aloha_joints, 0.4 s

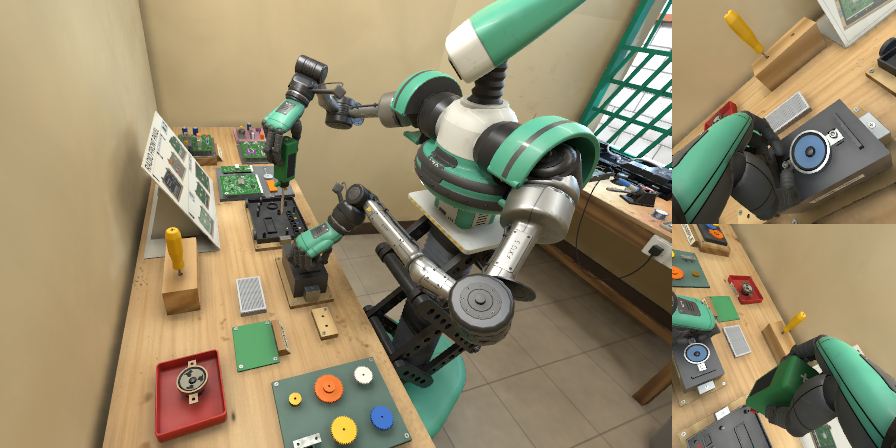R joints 56 56 -32 125 72 -86 19, 449 -163 285, 0 0 -100, 82 57 0, 36, tips 16 19 124, 23 70 125, 8 70 124, -10 43 56, -22 42 51. L joints 56 33 -77 121 19 -90 78, 423 20 77, 1 0 -100, -100 1 -1, 10, tips 18 -28 106, 18 -63 108, 6 -44 70, -10 -41 62, -22 -40 56. Torso joints 266. Base. Camera 634 612 630, -34 -76 -55, -93 34 12
[0.978, 0.578, -1.344, 2.107, 0.339, -1.576, 1.368, 0.11, 0.018, -0.028, 0.106, 0.018, -0.063, 0.108, 0.006, -0.044, 0.070, -0.010, -0.041, 0.062, -0.022, -0.040, 0.056, 0.983, 0.974, -0.552, 2.181, 1.256, -1.509, 0.327, 0.37, 0.016, 0.019, 0.124, 0.023, 0.070, 0.125, 0.008, 0.070, 0.124, -0.010, 0.043, 0.056, -0.022, 0.042, 0.051, 0.266, 0.000, 0.000, 0.000]

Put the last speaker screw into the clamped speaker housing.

[0.978, 0.579, -1.344, 2.108, 0.339, -1.575, 1.368, 0.44, 0.016, -0.006, 0.122, 0.015, -0.084, 0.121, 0.006, -0.043, 0.074, -0.010, -0.040, 0.066, -0.022, -0.040, 0.058, 0.986, 0.973, -0.552, 2.181, 1.257, -1.512, 0.328, 0.22, 0.019, 0.056, 0.111, 0.022, 0.051, 0.119, 0.006, 0.054, 0.118, -0.011, 0.042, 0.056, -0.022, 0.042, 0.051, 0.266, 0.000, 0.000, 0.000]
